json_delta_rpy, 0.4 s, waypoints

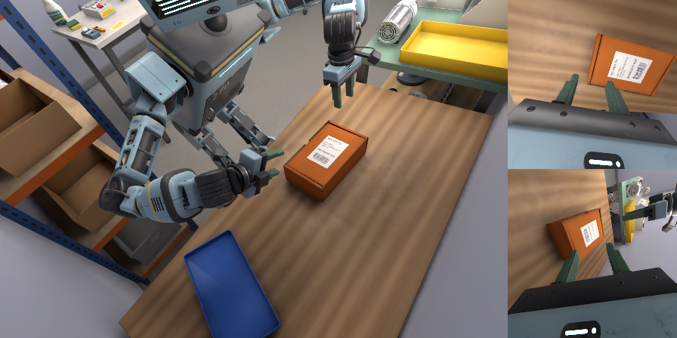R 503 -243 201, 9 86 -51, 4 50 86, 50. L 540 56 196, 11 -3 -99, -11 -99 2, 50. Base. Camera 828 -565 776, -50 38 -78, 77 60 -20

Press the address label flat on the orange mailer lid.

{"done": true}
